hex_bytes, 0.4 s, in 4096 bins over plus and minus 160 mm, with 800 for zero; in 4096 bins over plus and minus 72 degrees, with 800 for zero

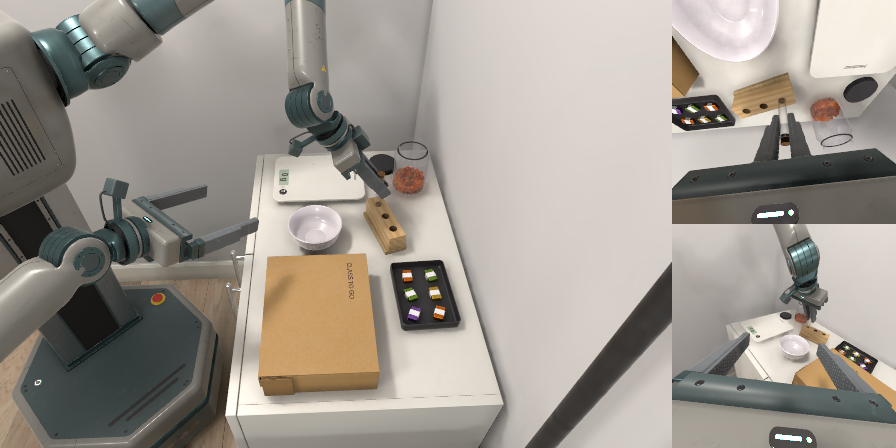R -198 572 600, 60 34 72, 77 0 -64, 125. L 97 668 762, 57 82 7, -12 1 99, 15. Camera 765, 0 71 70, 100 0 0

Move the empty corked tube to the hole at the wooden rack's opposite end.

8008008008008008000526EC7A3692800800800E90
